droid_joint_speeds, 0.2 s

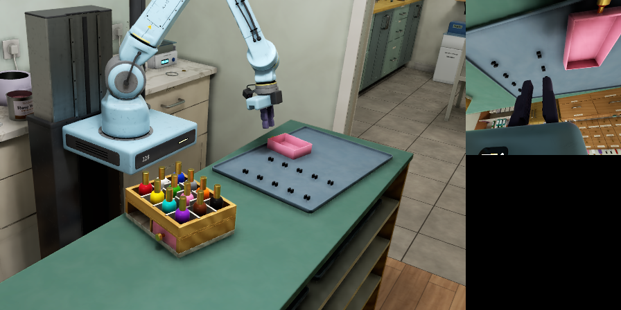R joints -46 26 -22 124 -2 22 26, 461 188 999, 25 -3 -97, 12 99 0, 17. Torso joints 579. Base. Camera 1105 -1088 1524, -47 78 -41, 84 54 7

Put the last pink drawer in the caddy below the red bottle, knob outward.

[-0.58, 0.33, -0.22, -0.26, 0.08, 0.10, 0.63, 0.76, 0.001, 0.000, 0.000, 0.00]
